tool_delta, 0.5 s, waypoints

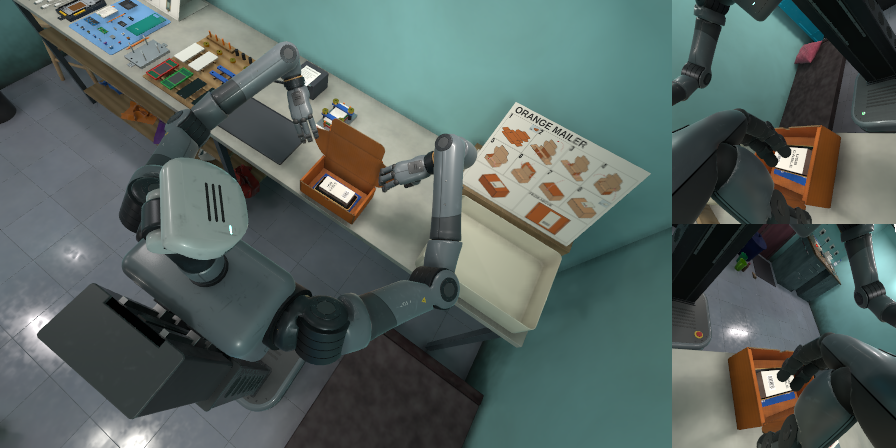R 266 797 534, -8 96 25, -99 -4 -16, 58, tips 17 10 124, 27 84 125, 6 84 125, -16 84 121. L -29 795 732, 26 97 1, -22 5 97, 58, tips 17 -9 124, 27 -84 125, 6 -85 125, -16 -84 121. Base. Camera 1775, 9 89 44, 100 -10 0

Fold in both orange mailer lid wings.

R476491512500496496501t500500500i500499500m500499500r500499500 L475510512500496505501t500500500i500500500m500500500r500500500 B500500500
